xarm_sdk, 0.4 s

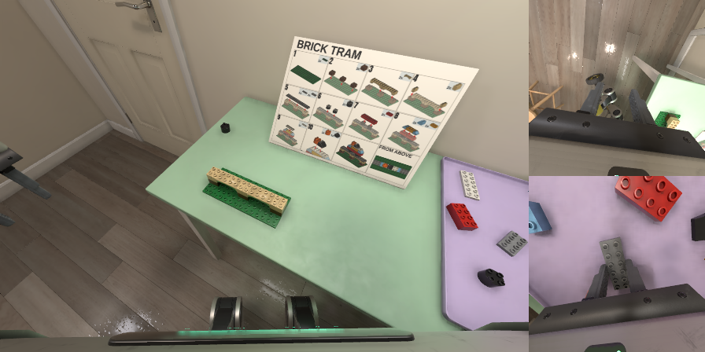R 125 -694 17, 0 0 -100, 83 -56 0, 31. L 280 399 171, 0 0 -100, 88 -48 0, 46. Base. Head -1 53. Camera 114 -1 461, 61 -1 -80, -1 -100 0
right.set_servo_cartesian([124.9, -693.9, 17.3, 179.9, 0.1, 55.7])
right.set_gripper_position(237)
left.set_servo_cartesian([279.6, 399.3, 171.0, 179.8, -0.2, 61.2])
left.set_gripper_position(358)
base.move(0.0, 0.0, 0.0)
head.move(-0.7, 52.7)

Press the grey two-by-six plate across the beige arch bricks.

right.set_servo_cartesian([140.3, -663.2, 61.5, 179.9, 0.1, 55.8])
right.set_gripper_position(160)
left.set_servo_cartesian([279.8, 399.0, 171.0, 179.8, -0.2, 61.2])
